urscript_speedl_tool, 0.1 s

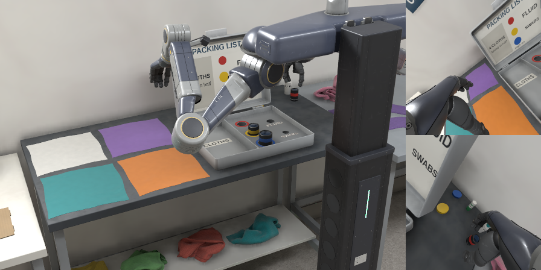R 353 811 2084, 0 100 0, -60 0 80, 55, tips 15 12 124, 24 82 125, 6 81 125, -10 40 66, -21 40 60. L -124 631 1586, 0 100 0, 43 0 -90, 96, tips 15 12 123, 21 -106 124, 4 -106 125, -13 -107 122, -28 -104 102. Base. Camera 924, -2 45 89, 100 3 0

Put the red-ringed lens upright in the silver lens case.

speedl(in_tool([-0.106, 0.088, 0.051, -0.03, 0.00, 0.12]), a=5) # right
rq_move(116) # right
set_thumb([0.000, 0.000, 0.000]) # right
set_index([0.000, 0.000, 0.000]) # right
set_middle([0.000, 0.000, 0.000]) # right
set_ring([0.000, 0.000, 0.000]) # right
set_little([0.000, 0.000, 0.000]) # right
speedl(in_tool([0.000, 0.000, 0.000, 0.00, 0.00, 0.00]), a=5) # left
rq_move(0) # left
set_thumb([0.000, 0.000, 0.000]) # left
set_index([0.000, 0.000, 0.000]) # left
set_middle([0.000, 0.000, 0.000]) # left
set_ring([0.000, 0.000, 0.000]) # left
set_little([0.000, 0.000, 0.000]) # left
set_base([0.000, 0.000, 0.00])
